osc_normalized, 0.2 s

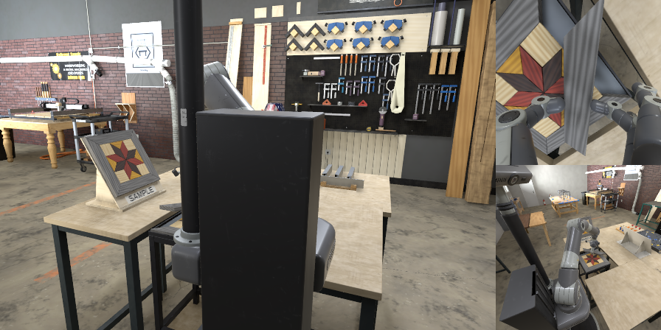R 493 497 68, -1 3 -100, 69 73 2, 41, tips 0 -34 158, 30 102 173, 0 30 160, -30 102 172. Base. Camera -599 -188 543, 90 38 -24, 39 -92 1

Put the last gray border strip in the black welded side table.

[-0.104, 0.120, 0.001, 0.006, -0.017, 0.397, 0.66, 0.000, 0.000, 0.000, 0.000, 0.000, 0.000, 0.000, 0.000, 0.000, 0.000, 0.000, 0.000, 0.000, 0.000, 0.000]
